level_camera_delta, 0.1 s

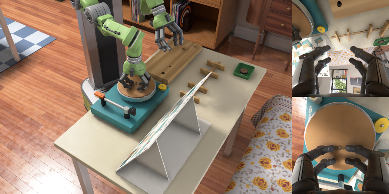R -57 847 954, 0 100 0, 98 0 -22, 23, tips 18 -20 131, 18 19 131, -18 19 130, -18 -19 130. L 110 720 1091, 38 81 -45, 77 0 64, 50, tips 18 33 146, 18 -33 146, -18 -33 146, -18 33 147. Base. Camera 936, -1 69 72, 100 1 0

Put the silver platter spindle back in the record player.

R500491500500500500524t500486503i500515504m500515503r500485504 L500500500500500500501t500500500i500500500m500500500r500500500 B500500500
